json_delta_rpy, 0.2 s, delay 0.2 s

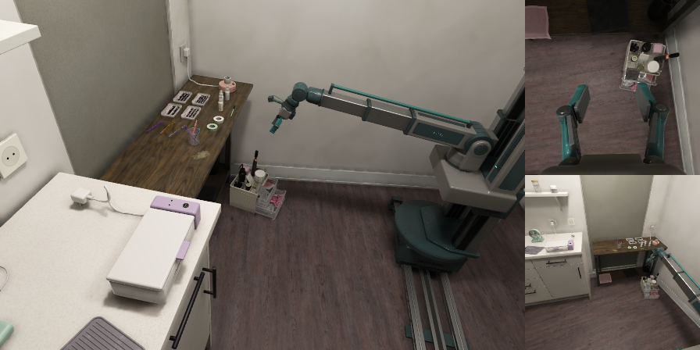R 968 24 714, 44 1 -90, 3 -100 0, 64. Base. Camera 812 1473 1598, 10 -77 -64, -98 -19 8

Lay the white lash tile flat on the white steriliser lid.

{"arm": {"position": {"x": 4.5, "y": -19.6, "z": -37.9}, "rotation": {"roll": -0.2, "pitch": -0.6, "yaw": -1.5}}}
